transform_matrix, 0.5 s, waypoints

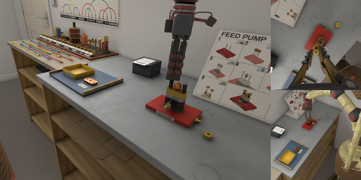R 682 68 1004, 0 0 -100, -58 -81 0, 22. Camera 312 -327 1194, 45 77 -45, 88 -48 6
matrix: 0.812 -0.584 0.001 0.682 -0.584 -0.812 0.000 0.068 0.001 0.000 -1.000 1.004; gripper: 0.022

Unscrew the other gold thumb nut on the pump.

matrix: 0.993 -0.118 -0.002 0.681 -0.118 -0.993 -0.005 0.067 -0.002 0.005 -1.000 1.004; gripper: 0.032
